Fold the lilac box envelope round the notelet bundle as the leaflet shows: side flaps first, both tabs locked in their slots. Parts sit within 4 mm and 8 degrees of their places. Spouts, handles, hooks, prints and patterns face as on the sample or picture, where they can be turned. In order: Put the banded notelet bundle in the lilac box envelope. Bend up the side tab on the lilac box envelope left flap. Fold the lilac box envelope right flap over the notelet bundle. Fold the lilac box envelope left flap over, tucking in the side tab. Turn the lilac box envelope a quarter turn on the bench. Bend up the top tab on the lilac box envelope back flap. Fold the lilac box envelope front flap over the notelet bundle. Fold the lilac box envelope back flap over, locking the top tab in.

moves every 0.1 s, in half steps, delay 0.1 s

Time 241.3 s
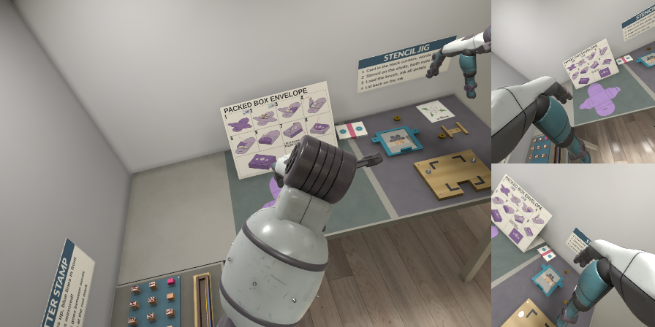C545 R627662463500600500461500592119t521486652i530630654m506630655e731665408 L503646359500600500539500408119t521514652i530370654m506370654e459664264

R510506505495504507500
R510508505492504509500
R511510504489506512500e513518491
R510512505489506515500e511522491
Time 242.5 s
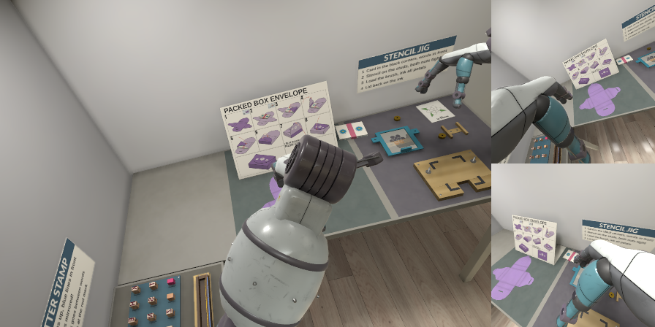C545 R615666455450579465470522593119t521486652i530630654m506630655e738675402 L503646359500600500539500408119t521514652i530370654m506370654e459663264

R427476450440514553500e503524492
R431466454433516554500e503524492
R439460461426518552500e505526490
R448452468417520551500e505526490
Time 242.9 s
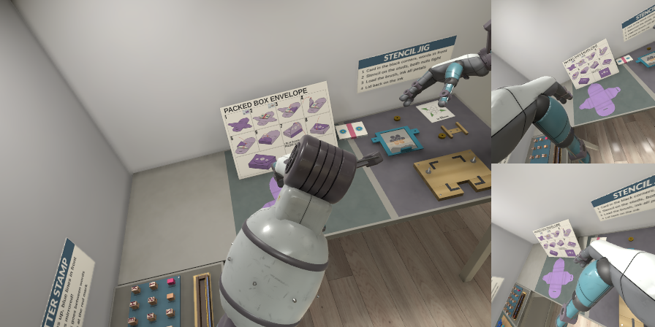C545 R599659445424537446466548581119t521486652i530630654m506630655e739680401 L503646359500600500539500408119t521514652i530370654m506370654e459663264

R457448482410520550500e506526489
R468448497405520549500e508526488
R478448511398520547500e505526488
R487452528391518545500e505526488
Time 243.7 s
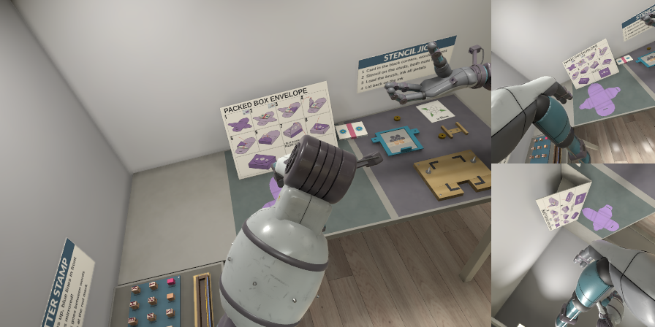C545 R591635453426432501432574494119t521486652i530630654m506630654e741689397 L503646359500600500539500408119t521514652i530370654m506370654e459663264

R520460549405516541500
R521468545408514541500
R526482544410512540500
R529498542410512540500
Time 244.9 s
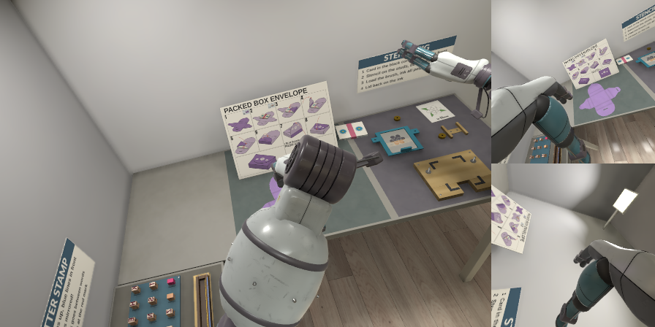C545 R610646477482518597416446494119t521486652i530630654m506630654e746683395 L503646359500600500539500408119t521514652i530370654m506370654e459663264

R514592507420520530500
R504596502422522526500
R500596494423524525500e472512517
R497594484426526519500e469508519
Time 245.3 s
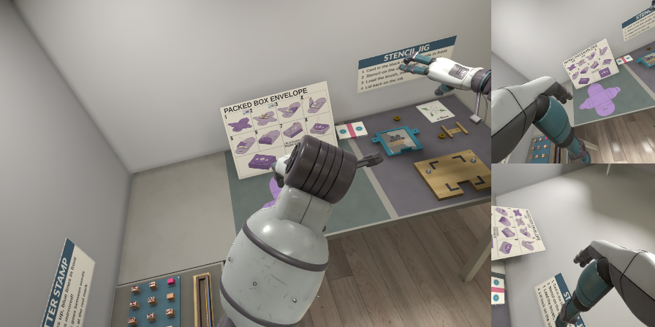C545 R612667477486564575432438540119t521486652i530630654m506630654e744684396 L503646359500600500539500408119t521514652i530370654m506370654e459663264

R497588476431526515500e471506518
R495580467435524511500e468506518
R495572461442524506500e468508518
R495562461447522504500e468504518
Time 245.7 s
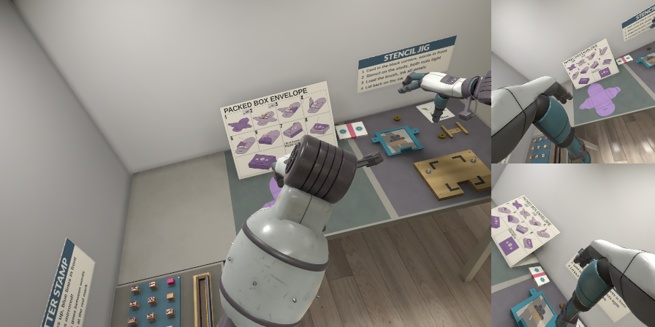C545 R612686471487591540448459575119t521486652i530630654m506630654e738686400 L503646359500600500539500408119t521514652i530370654m506370654e459663264

R494554463455522500500e466502519
R495542470462522496500e466500519
R494534476469522495500e465498520
R494526484476520494500e466496519
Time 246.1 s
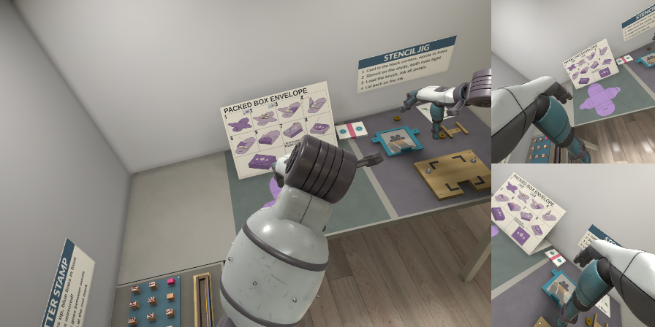C545 R611697462491599513462485591119t521486652i530630654m506630654e732687403 L503646359500600500539500408119t521514652i530370654m506370654e459663264

R494522490483520493500e468496518
R493514495489518491500e468494518
R495512497492516491500e469494516
R494508500495512494500e477494513
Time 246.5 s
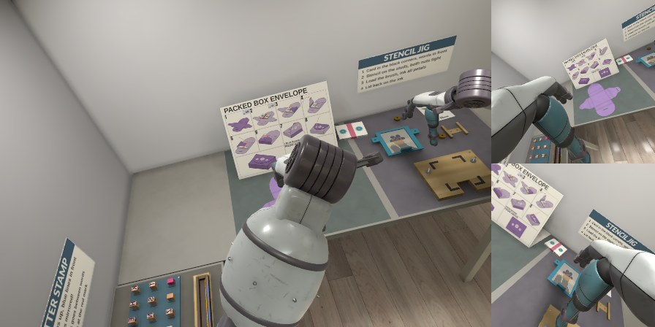C545 R610701460496600503474497596119t521486652i530630654m506630654e726686406 L503646359500600500539500408119t521514652i530370654m506370654e459663264

R497504500496510495500e480494510
R497504500499508496500
R497502500499506496500
hold
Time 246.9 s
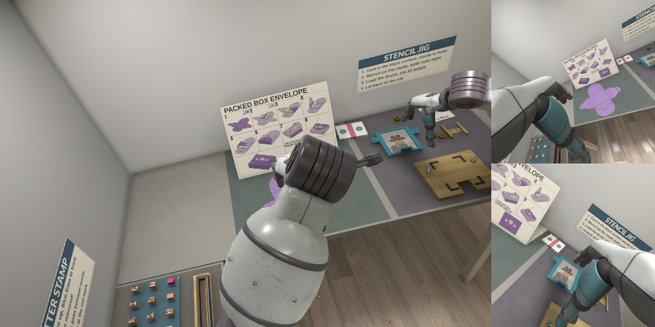C545 R609702460500600500481500598119t521486652i530630654m506630654e722685409 L503646359500600500539500408119t521514652i530370654m506370654e459663264

R500500500
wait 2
B501501500
B503505498
B505510496
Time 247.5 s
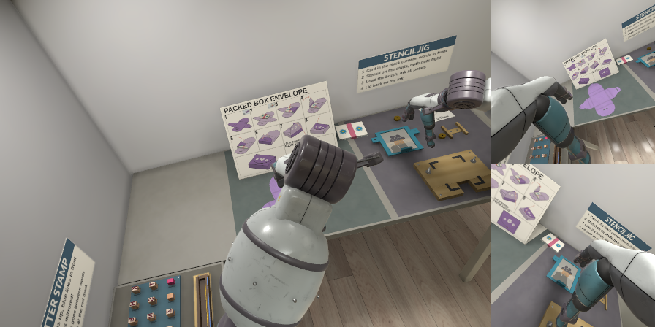C545 R609702460500600500481500598119t521486652i530630654m506630654e720685409 L503646359500600500539500408119t521514652i530370654m506370654e459663264

B508516494
B512521492
B515526490
B517530488
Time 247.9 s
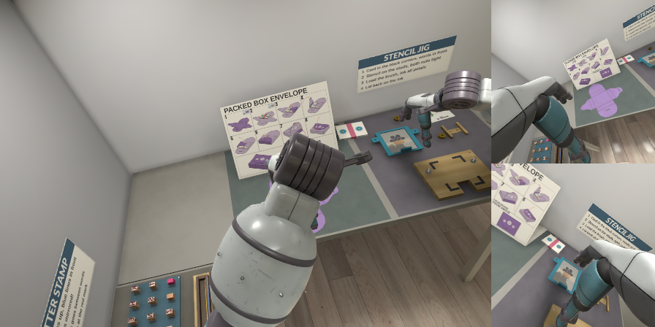C545 R606702461500600500483500599119t521486652i530630654m506630654e716685408 L499645361499600500537500407119t521514652i530370654m506370654e452663267

B519534487
B520536487
B521538486
B522539485
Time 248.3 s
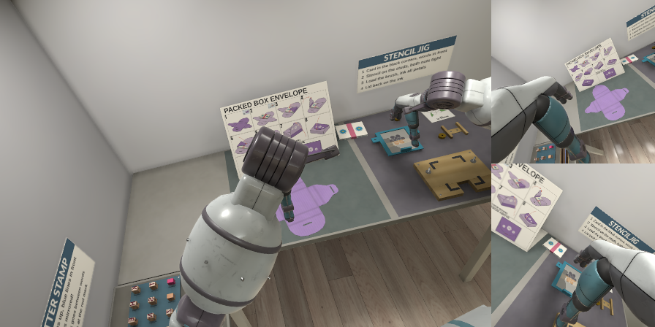C545 R598702463500600500486500599119t521486652i530630654m506630654e706685407 L487646368499600500534500406119t521514652i530370654m506370654e438663276

B522539485
B522538485
B521537486
B520535487
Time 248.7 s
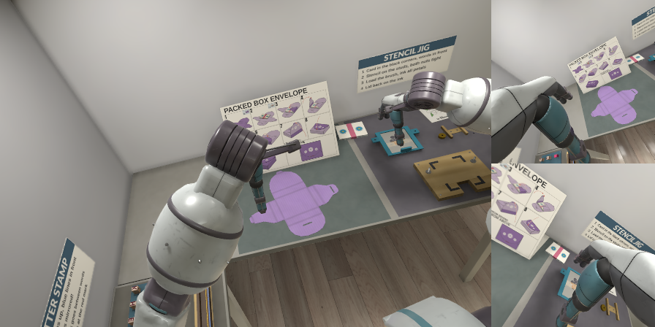C545 R588702467500600500490500600119t521486652i530630654m506630654e695685406 L473646376500600500530500405119t521514652i530370654m506370654e421663286

B517532488
B515528489
B513523491
B511518493
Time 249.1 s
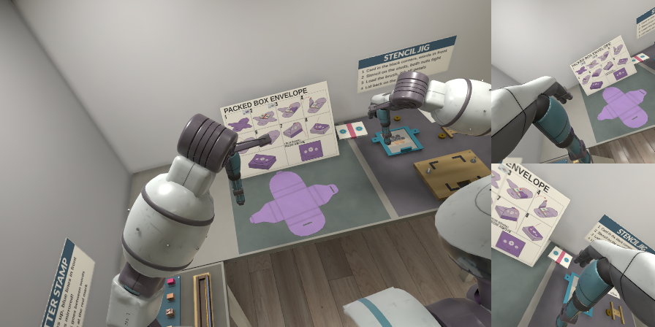C545 R580702470501600500494500600119t521486652i530630654m506630654e685685406 L462646384500600500527500404119t521514652i530370654m506370654e407663295

B507513495
B504508497
hold
hold
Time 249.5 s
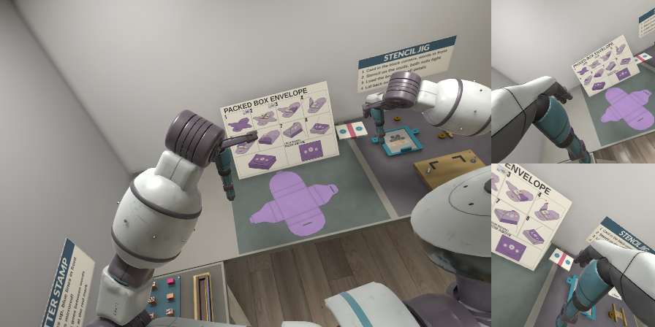C545 R577702472501600500496500600119t521486652i530630654m506630654e680685406 L458646387500600500525500403119t521514652i530370654m506370654e401663299

hold
hold
hold
hold
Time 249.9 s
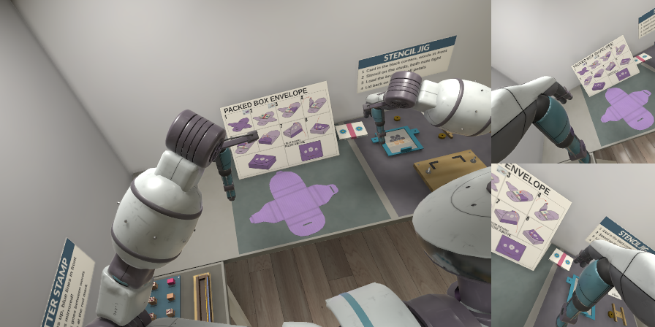C545 R577702472500600500496500600119t521486652i530630654m506630654e680685406 L458646387500600500525500403119t521514652i530370654m506370654e401663299

hold
hold
hold
Lt518489503i501493497m500497500
Lt556457498i503479490m500483497
